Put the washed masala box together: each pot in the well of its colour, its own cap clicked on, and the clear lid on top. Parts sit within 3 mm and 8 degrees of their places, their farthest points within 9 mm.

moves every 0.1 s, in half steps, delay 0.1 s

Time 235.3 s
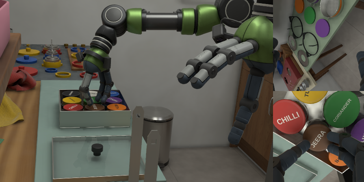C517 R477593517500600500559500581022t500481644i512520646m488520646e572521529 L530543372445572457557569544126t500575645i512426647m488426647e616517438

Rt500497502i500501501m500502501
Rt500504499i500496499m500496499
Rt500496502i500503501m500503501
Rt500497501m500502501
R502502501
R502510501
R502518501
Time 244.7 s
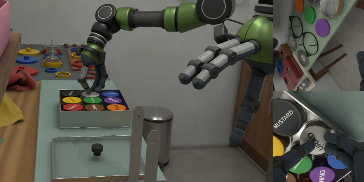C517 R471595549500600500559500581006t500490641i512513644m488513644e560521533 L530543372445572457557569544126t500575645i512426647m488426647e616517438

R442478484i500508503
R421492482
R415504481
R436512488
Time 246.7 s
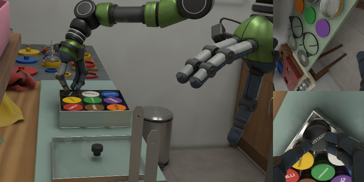C517 R455592545500600500559500581023t500480645i512520646m488520646e547518536 L530543372445572457557570544126t500575645i512426647m488426647e616517438

hold
R507498470
R513496439
R519500415
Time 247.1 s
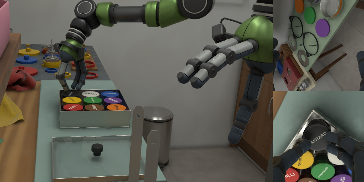C517 R455592543500600500559500581024t500479645i512520647m488520646e548518535 L530543372445572457557569544126t500575645i512426647m488426647e616517438

R521506411
R518512434
R511518463
R505524487
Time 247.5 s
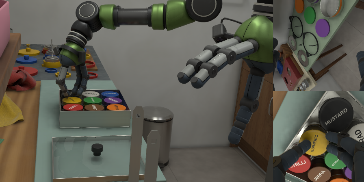C517 R458593532500600501559499581024t500479645i512520647m488520646e552519532 L530543372445572457557569544126t500575645i512426647m488426647e616517438

R504530497
R506534501
R508540502t500498501
R506540501t500499501
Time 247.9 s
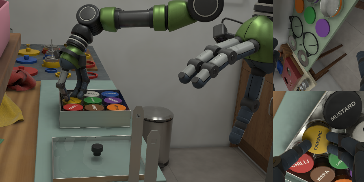C517 R458595530499600500559500581024t500479645i512521646m488521646e551519532 L531543372445572457557570544126t500575645i512426647m488426647e616517438

R506536501t500503500i500498500m500498500
R504522500t500507498i500495499m500495499
R502506501t500511496i500491498m500492498
R502492501t500513496i500490498m500490498
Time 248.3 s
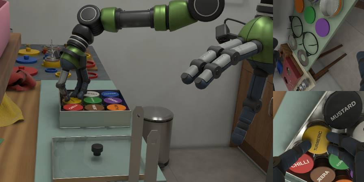C517 R458595530499600500559501581024t500480644i512521645m488521645e551519532 L531543372445572457557570544126t500575645i512426647m488426647e616517438

R504478500
R529474505t500490504i500505503m500505503
R562480511i500508503m500508503
R589494517
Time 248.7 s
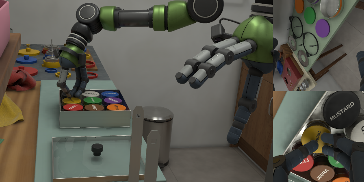C517 R460593530500600500559500581013t500486643i512516645m488516645e556520531 L530543372446572457557569544126t500575645i512426647m488426647e616517438

R592504519
R567512514
R536518509
R514524503
